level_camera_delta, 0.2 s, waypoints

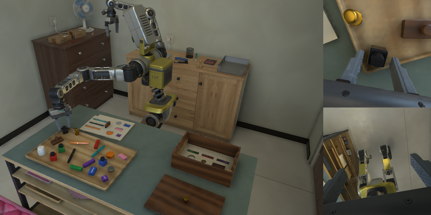R -350 501 1911, 0 100 0, 42 0 91, 110. L -537 867 1204, 9 99 -11, -81 0 -58, 46. Base. Camera 1747, 2 51 86, 100 -4 0

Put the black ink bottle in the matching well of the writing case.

L500513500500501500500
